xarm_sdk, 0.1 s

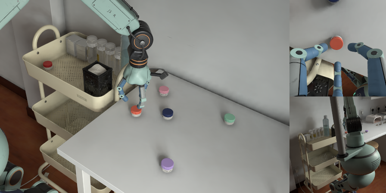R 372 -359 71, 0 1 -100, -100 9 0, 51, tips 0 -34 146, 29 17 147, -30 17 147. Base. Camera -433 -831 821, 69 37 -62, 52 -85 6
arm.set_servo_cartesian([371.9, -358.8, 71.3, 179.7, 0.3, -95.2])
arm.set_gripper_position(308)
arm.move_thumb(0.0, -33.6, 146.5)
arm.move_index(29.0, 16.8, 146.9)
arm.move_middle(-29.5, 16.8, 146.6)
base.move(0.0, 0.0, 0.0)

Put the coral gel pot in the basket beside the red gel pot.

arm.set_servo_cartesian([373.3, -358.5, 67.3, 179.7, 0.3, -95.2])
arm.set_gripper_position(307)
arm.move_thumb(0.0, -32.8, 146.5)
arm.move_index(29.0, 17.0, 146.9)
arm.move_middle(-29.7, 16.8, 146.5)
